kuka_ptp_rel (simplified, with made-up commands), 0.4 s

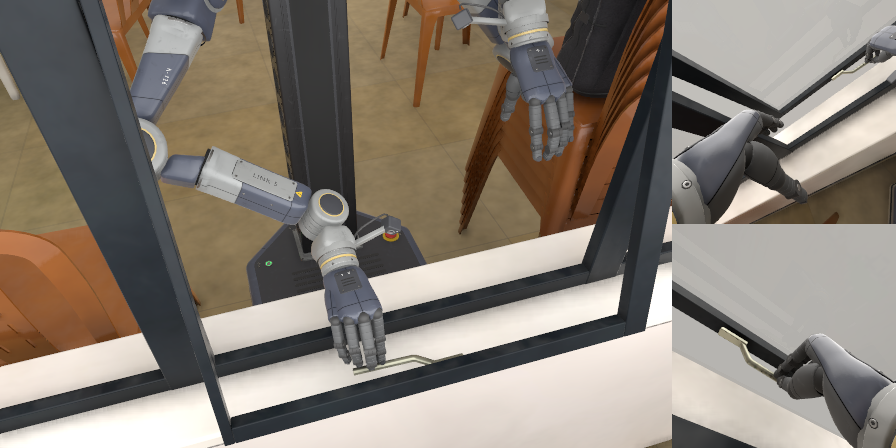R joints 29 54 -118 80 -27 -62 115, 571 -64 674, 54 4 -84, 84 -1 54, 0, tips 12 43 123, 21 49 125, 3 54 127, -12 46 121, -28 50 109. L joints 85 42 -75 138 40 -100 25, 357 255 864, 0 0 -100, -100 0 0, 96, tips 15 12 123, 21 -106 124, 4 -106 125, -13 -107 122, -28 -104 102. Torso joints 468. Camera 1018 -199 1382, -72 14 -68, 25 97 -6

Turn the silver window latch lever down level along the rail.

R: PTP_REL {A1 -0.34, A2 0.23, A3 0.43, A4 1.26, A5 1.02, A6 -2.00, A7 -2.14}
R: GRIP(17.7)
R: SET_thumb({thumb_x 0.0, thumb_y -10.8, thumb_z 0.9})
R: SET_index({index_x 0.6, index_y 19.8, index_z 0.7})
R: SET_middle({middle_x 0.3, middle_y 10.2, middle_z -0.1})
R: SET_ring({ring_x -0.1, ring_y 11.2, ring_z 0.3})
R: SET_little({little_x 0.1, little_y 10.8, little_z 0.0})
L: PTP_REL {A1 0.42, A2 -0.16, A3 -0.15, A4 0.34, A5 0.02, A6 -0.03, A7 -0.13}
